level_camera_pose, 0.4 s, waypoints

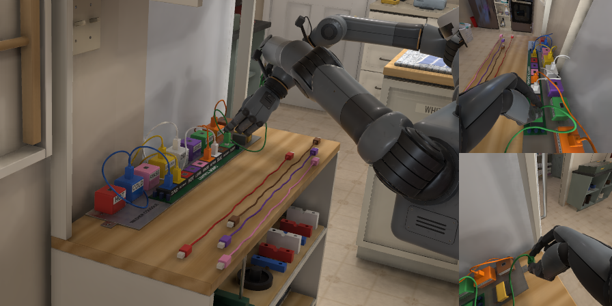R 148 457 1848, -51 77 -39, -39 20 90, 2, tips 16 34 123, 25 61 125, 6 45 63, -14 43 57. L 49 535 1650, -60 76 25, 15 -20 97, 0, tips 17 -38 124, 24 -52 125, 6 -44 67, -13 -42 60. Base. Camera 607, 3 34 94, 100 -8 0
R537614712449577461461520590002t500500500i500500500m500500500r500500500 L512634662440576525515480597000t500500500i500500500m500500500r500500500 B500500500

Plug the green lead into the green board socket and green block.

R537614712449577461461520590000t502508498i499492497m500500501 L512636662440576524515480597000t500498500i500501500m500500505r500501504
